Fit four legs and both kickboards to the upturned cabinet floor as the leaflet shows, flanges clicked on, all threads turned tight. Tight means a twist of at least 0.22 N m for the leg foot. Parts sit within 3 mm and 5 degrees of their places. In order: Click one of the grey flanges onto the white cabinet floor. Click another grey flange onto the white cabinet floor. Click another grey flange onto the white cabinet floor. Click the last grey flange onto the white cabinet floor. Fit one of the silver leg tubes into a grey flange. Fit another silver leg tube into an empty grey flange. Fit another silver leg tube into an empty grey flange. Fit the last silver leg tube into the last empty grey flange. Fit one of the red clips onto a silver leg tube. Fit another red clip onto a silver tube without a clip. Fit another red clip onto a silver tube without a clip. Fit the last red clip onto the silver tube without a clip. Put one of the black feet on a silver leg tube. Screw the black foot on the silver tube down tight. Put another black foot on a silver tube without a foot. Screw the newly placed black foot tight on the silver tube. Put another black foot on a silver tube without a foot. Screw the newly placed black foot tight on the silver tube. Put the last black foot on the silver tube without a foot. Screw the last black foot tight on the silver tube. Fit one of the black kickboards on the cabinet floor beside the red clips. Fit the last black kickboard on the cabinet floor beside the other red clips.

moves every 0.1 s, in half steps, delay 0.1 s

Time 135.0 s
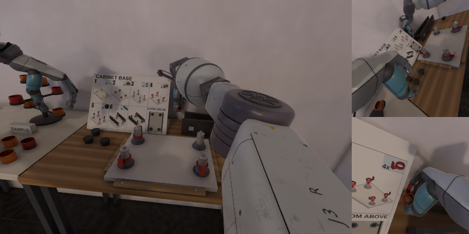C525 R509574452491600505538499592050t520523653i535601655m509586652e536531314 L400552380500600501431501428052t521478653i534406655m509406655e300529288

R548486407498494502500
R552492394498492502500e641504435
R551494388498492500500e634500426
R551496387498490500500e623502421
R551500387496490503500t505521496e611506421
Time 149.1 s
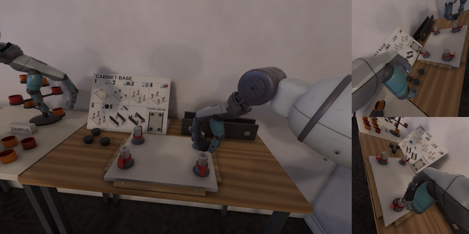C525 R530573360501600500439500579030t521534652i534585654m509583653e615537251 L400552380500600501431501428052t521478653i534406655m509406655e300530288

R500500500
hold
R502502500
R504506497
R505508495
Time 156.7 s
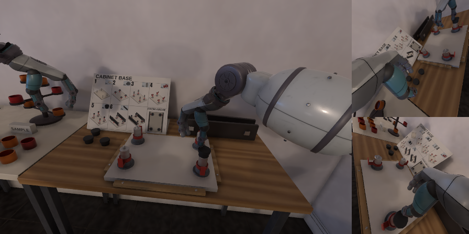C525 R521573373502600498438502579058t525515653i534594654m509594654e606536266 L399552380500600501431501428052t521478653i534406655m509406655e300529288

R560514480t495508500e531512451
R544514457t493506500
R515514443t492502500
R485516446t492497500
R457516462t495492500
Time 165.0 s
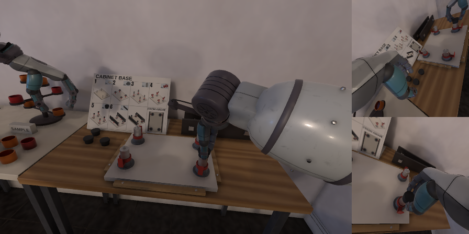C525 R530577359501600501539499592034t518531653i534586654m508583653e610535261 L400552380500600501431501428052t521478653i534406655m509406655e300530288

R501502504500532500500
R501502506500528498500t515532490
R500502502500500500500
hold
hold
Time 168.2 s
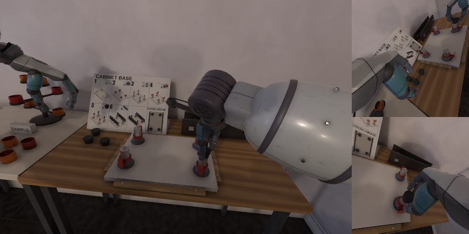C525 R530577359500600501547499588046t522525653i534593655m509590654e609535262 L400552380500600501431501428052t521478653i534406655m509406655e300530288

Ri500498500
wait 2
R498478500500502500500t500497500i500503500m500504500
R496458501500496500500
R492458491500476500500
R493476481498452498500e522490462
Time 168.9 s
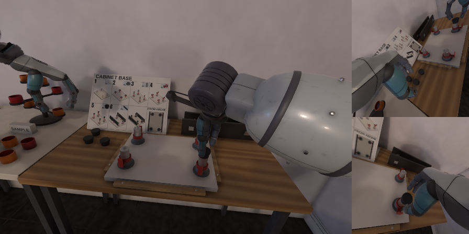C525 R530572359500600501545499589051t521522653i534594655m509594655e608533263 L400552380500600501431501428052t521478653i534406655m509406655e300530288

R494488473498438500500e530498447
R492492473500434500500e533506442
R491498471500432502500e528512445
R490500473500432502500e524512450
R490502473498432502500e521514456
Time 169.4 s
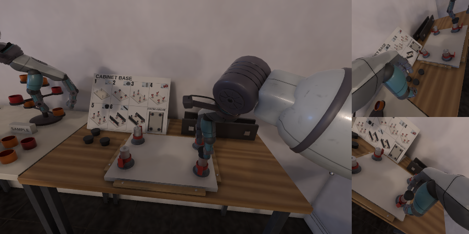C525 R527569352501600500493500600052t521522653i534594655m509594655e615533251 L400552380500600501431501428052t521478653i534406655m509406655e300530288

R489508471498432502500e515514465
R489512471498432502500
R490514473500432502500
R492528473498434502500
R492538477498440502500
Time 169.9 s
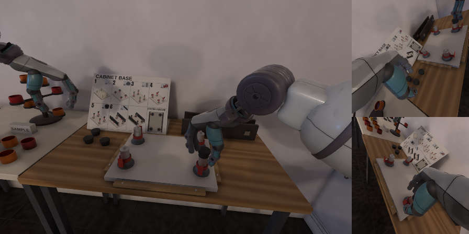C525 R525572345502600501439500579052t521522653i534594655m509594655e618537244 L400552380500600501431501428052t521478653i534406655m509406655e300529288

R494554485498460502500
R497562492498480502500e499530496
R501556496e501520494
R506538499
R510522498500500500500
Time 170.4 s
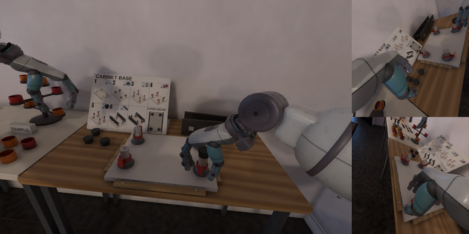C525 R524584343501600500421500562052t521522653i534594655m509594655e618544242 L400552380500600501431501428052t521478653i534406655m509406655e300530288

R514514500
R516508499
R518502499
R516500497
R512500498
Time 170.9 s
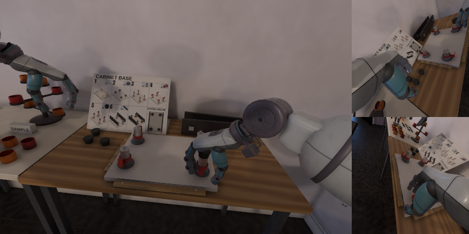C525 R528587342501600500421500562052t521522653i534594655m509594655e619546240 L400552380500600501431501428052t521478653i534406655m509406655e300530288

R506500499
R504500499
R502500500
hold
hold
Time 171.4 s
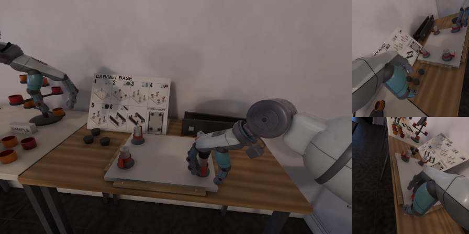C525 R529587342501600500421500562052t521522653i534594655m509594655e619546239 L400552380500600501431501428052t521478653i534406655m509406655e300530288

R502500500
hold
R502500500
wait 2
R494500501 L504514514500502500500
R490496502 L509530531500506500500
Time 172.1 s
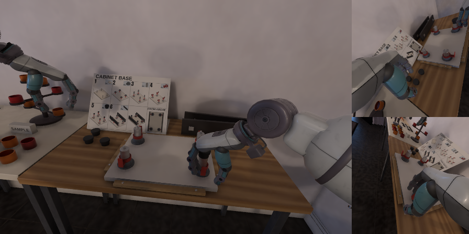C525 R530587342501600500421500562052t521522653i534594655m509594655e619546238 L400552380500600501431501428052t521478653i534406655m509406655e300530288

R490476502 L514556548500508500500
R498450502e501474506 L515576556500510500500
R509420503e501460506 L516590560500510500500
R522400509500502500500e501456506 L516594562500510500500
R550400518500506500500e502460500 L515592558500508500500
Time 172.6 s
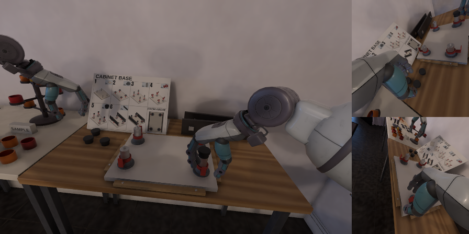C525 R529578342501600500421500562052t521522653i534594655m509594655e619542240 L403566391500600500426500433052t521478653i534406655m509406655e304534296

R576416530500510500500e505466491 L514586550500508500500
R597434539500512500500 L512566539502506500500
R608448541500514500500 L508546525502504500500
R614460542500514500500 L504524512
R614466542500514500500e501486496
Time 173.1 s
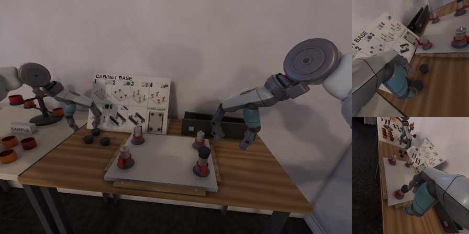C525 R548558350500600500427500568052t521522653i534594655m509594655e620534238 L406585403500600500422500438052t521478653i534406655m509406655e309539304

R616476544500516500500e500486500
R617482546500516500500e499488504
R615490546500516498500e497492509 L500502500
R608494543502514498500e496494513
R591502536502512498500e496494513
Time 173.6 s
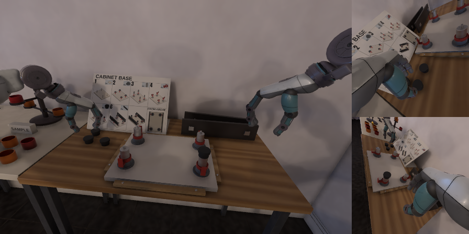C525 R577551361499600500436500577052t521522653i534594655m509594655e620532238 L406586403500600500422500438052t521478653i534406655m509406655e309540304

R569506527502508498500
R539508516
R513504506502502498500
hold
hold
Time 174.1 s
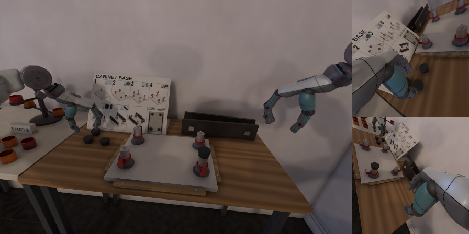C525 R592552367500600500441499581052t521522653i534594655m509594655e619532240 L406586403500600500422500438052t521478653i534406655m509406655e309540304

hold
R500500500 L500512498
L497526496
L497538494
L497540496502500498500
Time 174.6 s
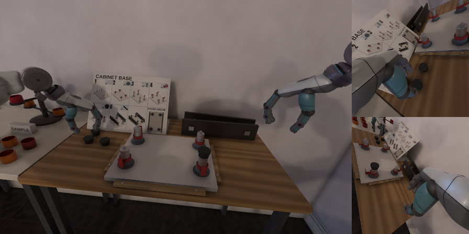C525 R592552367500600501441499581052t521522653i534594655m509594655e620532240 L406589403500600500422500438052t521478653i534406655m509406655e309540303

L498540498
L498536500t500498500i500502500m500502500
L500528500t501496500m500502499
L502520500t501488498i499506499m500506498
L502510500t500499500i500501500m500501500
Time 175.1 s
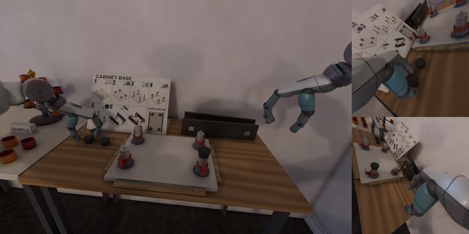C525 R592552367500600501441499581052t521522653i534594655m509594655e620532240 L406598402501600501422501438048t521476653i534407655m509407655e308541302

L500504500t500493499i499504499m500504499
Lt499505501i500499500m500499501
Lt500502501i500500501m500500501
Lt500498500i500501500m500501500
Lt501483497i499508499m500508498
Lt503471493i499514497m500514496
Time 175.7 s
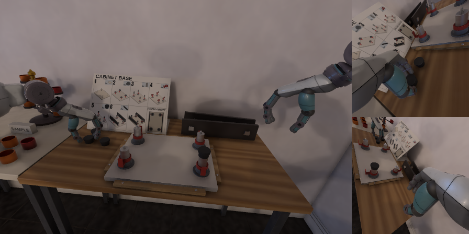C525 R592552367500600501441499581052t521522653i534594655m509594655e620532240 L406599402501600501422501438042t521473653i533410655m509410654e308541302

Lt500498500i500501500m500501500
Lt501487497i499507499m500506498
Lt502475493i498513497m500512496
Lt503470490i498515496m499515495
Lt503470490i498516496m499516495
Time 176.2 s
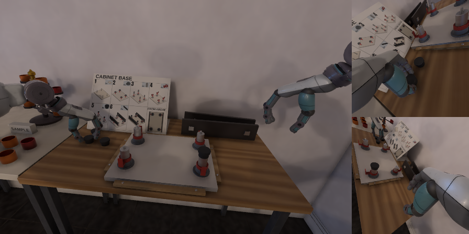C525 R592552367500600501441499581052t521522653i534594655m509594655e620532240 L406599402501600501422501438035t522468653i533412654m509412654e308541302

hold
hold
hold
L500478500
L504454497500502500500
L524432484500506500500
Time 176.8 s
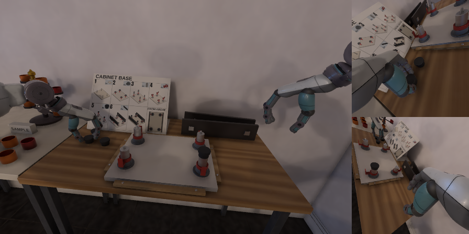C525 R592552367500600501441499581052t521522653i534594655m509594655e620532240 L406598402501600501422501438034t522467653i533412654m508413654e308541302

L547428466500510502500
L569432450500512502500e513492520
L580438445500514500500e516494524
L589448439498516500500e521500531
L591456437498518500500e526504536
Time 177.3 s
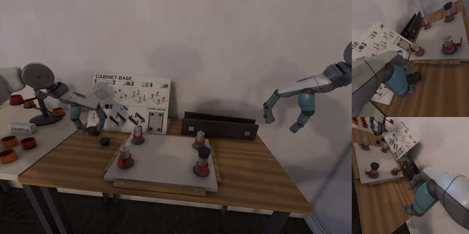C525 R592552367500600501441499581052t521522653i534594655m509594655e619531240 L418581394500600502417501444034t522467652i533412654m508413654e310539305

L593460436498518500500
L593464436500518500500
L595470434500518498500
L595474434500518498500
L589484437498516500500e549508551
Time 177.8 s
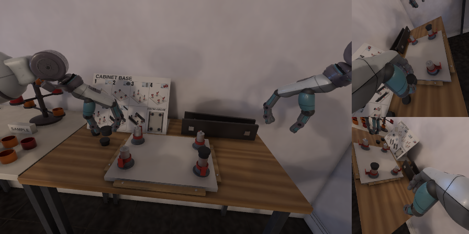C525 R592552367500600501441499581052t521522653i534594655m509594655e619531240 L442571377500600502409501458034t522467652i533412654m508413654e318541316

L580496445498514500500e546506545
L558510460498512500500
L535520476
L515518490500504498500
hold
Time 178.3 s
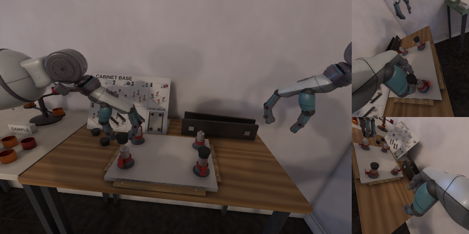C525 R592552367500600501441499581052t521522653i534594655m509594655e620531240 L459571365500600501405500468034t522467652i533412654m508413654e328543325

hold
hold
hold
L500500500t502471491
L502502498
L501506496
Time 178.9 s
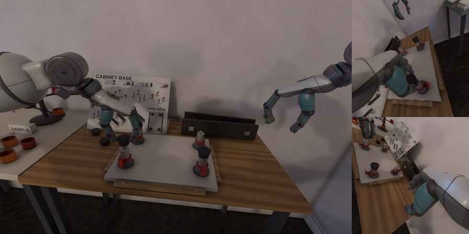C525 R592552367500600501441499581052t521522653i534594655m509594655e620531240 L460572365501600501405501469034t522467653i533413654m508413654e328544325

L502510498
L500512500
L500512500
L498512500
L500514500
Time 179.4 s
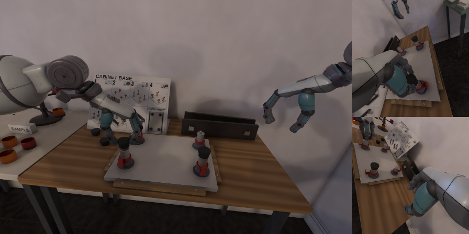C525 R592552367500600501441499581052t521522653i534594655m509594655e620531240 L460575364501600501405501469034t521468653i533413654m508413654e328545325

L500512500
L500508500
L500500500
hold
hold
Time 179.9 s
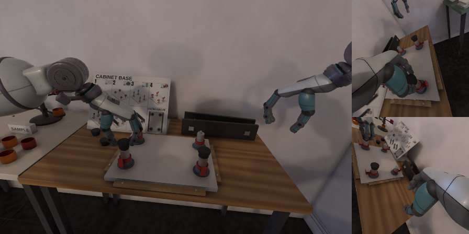C525 R592552367500600501441499581052t521522653i534594655m509594655e620531240 L460576364501600501405501469034t521468653i533413654m508413654e327545325

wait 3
Lt501484496i499508498m500508498
Lt499500500i500501500m500501500
Lt500501500i500499500m500499500
hold
Lt500500499i500499500m500499500
Li500499500m500499500
Lt500502500i500497500m500497500
hold
L500494502t500505501i500496500m500496500
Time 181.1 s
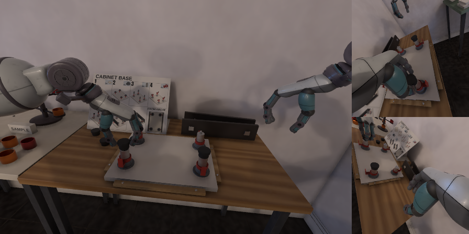C525 R592552367500600501441499581052t521522653i534594655m509594655e619531240 L460576364501600501405501469042t521471653i533409654m508409654e327545325

L500482502t500507500i500496500m501496500
L505468503m501498500
L511462504t500503500i500499500
L522470511i500501500
L533488519
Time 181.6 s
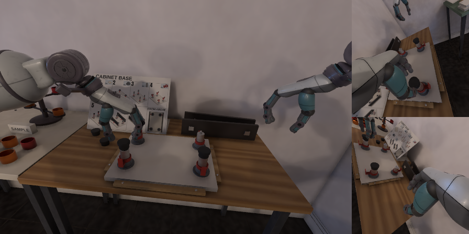C525 R592552367500600501441499581052t521522653i534594655m509594655e619531240 L461570365501600501405501469053t521478653i533405654m509406654e329544326

L534508521
L518520513
L505522503
L498516498
L498512498
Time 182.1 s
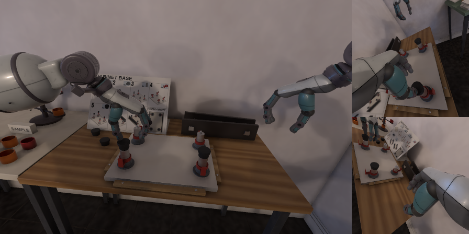C525 R592552367500600501441499581052t521522653i534594655m509594655e620531240 L466572368501600501405501469052t521478653i533406654m509406654e334546331

L500512500500500500500
Lt502501501
Lt502502501
hold
L498512502
L497512517
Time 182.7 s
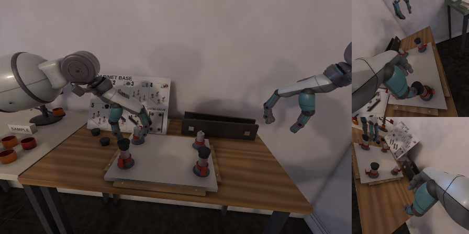C525 R592552367500600501441499581052t521522653i534594655m509594655e620531240 L466572368499600501405500469051t520478653i533406654m509406654e335546331

L499512535t502502500
L517512542t500501500e518504513
L538512534t497501500e534504525
L552512506t495499500e539506526
L551512476t495496500e527508518
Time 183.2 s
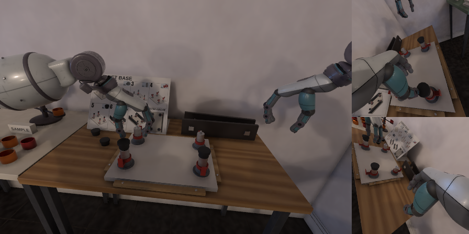C525 R592552366500600501441499581052t521522653i534594655m509594655e619531240 L469572374499600500405499468056t526482653i533406654m509406654e339546334

L529512451t496493500
L501512441t500492500
L467512449t503493500
L446512468t506496500
L439514500t507499501
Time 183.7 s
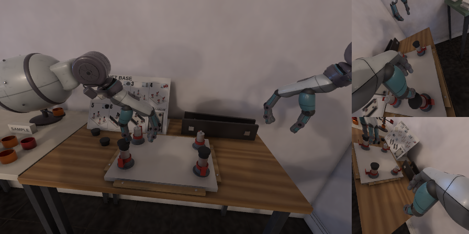C525 R592552367500600501441499581052t521522653i534594655m509594655e620531240 L473572365499600501405499469050t516476653i533406654m509406654e340546335

L448512529t506504501
L472512551t504507502
L498512561t500509501e511500508
L531512552t497509501
L552514534t494506501
